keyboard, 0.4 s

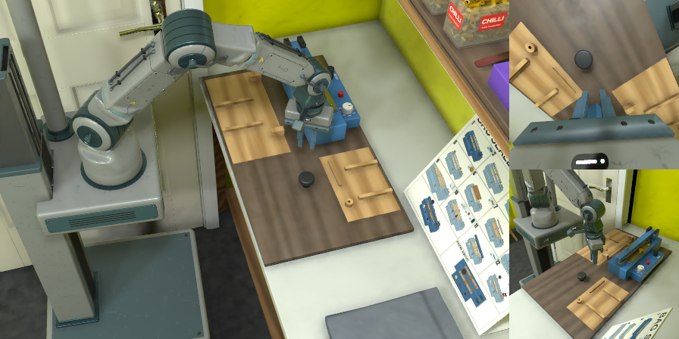R 128 1277 1183, 0 100 0, -96 0 28, 20. Camera 1383, 0 76 65, 100 0 0

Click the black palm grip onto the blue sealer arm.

> f29 s54 e5
